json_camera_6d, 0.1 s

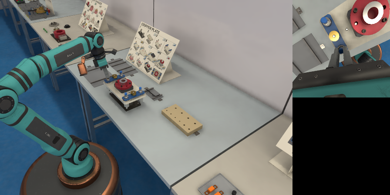R -226 -130 1382, 21 75 63, 32 56 -76, 13. Base. Camera 1700, -1 -80 -59
{"arm": {"position": [-0.226, -0.130, 1.382], "rotation": [0.925, -0.359, 0.122, 0.318, 0.562, -0.763], "gripper": 0.013}, "base": [0.000, 0.000, 0.000]}

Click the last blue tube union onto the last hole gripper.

{"arm": {"position": [-0.226, -0.123, 1.387], "rotation": [0.925, -0.358, 0.123, 0.319, 0.561, -0.764], "gripper": 0.000}, "base": [0.000, 0.000, 0.000]}
